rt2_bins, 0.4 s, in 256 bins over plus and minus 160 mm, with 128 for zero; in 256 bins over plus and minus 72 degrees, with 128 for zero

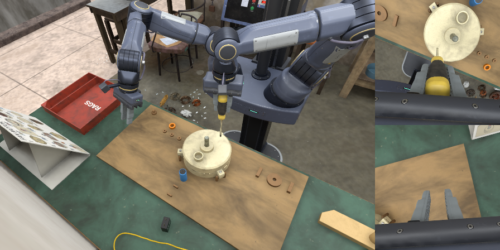R 570 -289 1046, 34 -6 -94, -17 -99 0, 24. L 413 22 1126, 1 0 -100, 33 -94 0, 29. Base. Camera 917 270 1673, -52 -41 -75, -56 83 -7

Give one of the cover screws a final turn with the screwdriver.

0 128 128 128 128 128 128 200 94 107 109 128 128 157 255 128 128 128
